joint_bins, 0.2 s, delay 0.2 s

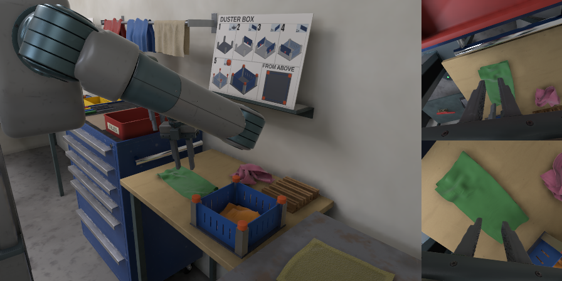R joints 61 11 -89 109 55 -98 55, 474 40 943, 12 -4 -99, 64 -76 11, 43. L joints 96 61 -118 122 -87 52 -37, 480 254 1031, -1 -34 -94, 100 -4 0, 27. Torso joints 877. Base. Camera -32 -847 1428, 54 77 -36, 82 -57 1

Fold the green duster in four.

122 124 134 116 128 129 144 95 127 131 130 125 136 128 116 53 128 128 128 128
